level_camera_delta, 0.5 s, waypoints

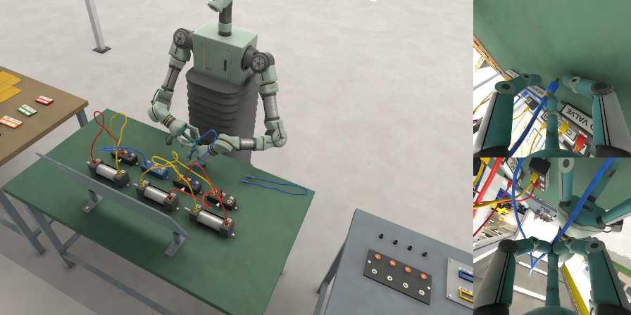R -124 1046 1105, 80 34 -49, 52 0 85, 2, tips 0 -10 133, 8 6 132, -6 5 132. L -163 1196 1130, -71 70 12, 70 72 -4, 41, tips 0 28 146, 25 -14 147, -25 -14 147. Base. Camera 1234, 4 71 70, 100 -6 0

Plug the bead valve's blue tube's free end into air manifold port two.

R500500500500500500498t500505497i495496497m503496497 L500500499500500501490t500495500i495502500m504502500 B500500500
